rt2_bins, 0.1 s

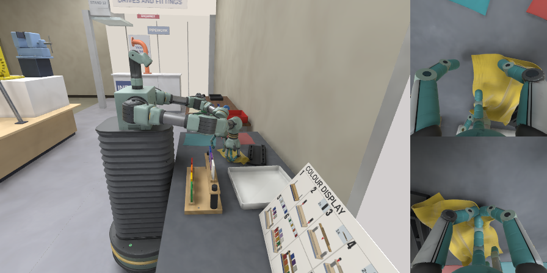R 584 -95 18, 0 0 -100, -83 55 0, 2, tips 0 -7 144, 7 5 144, -9 6 143. L 537 59 34, 1 0 -100, 69 72 1, 80, tips 0 48 147, 42 -24 147, -41 -24 146. Base. Camera 314 -1198 617, 8 93 -37, 100 -8 1

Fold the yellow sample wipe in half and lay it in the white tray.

0 128 128 128 128 128 126 251 128 128 128 128 128 128 128 128 128 128 128 127 128 129 128 112 128 128 128 128 128 128 128 128 128 128 128 128
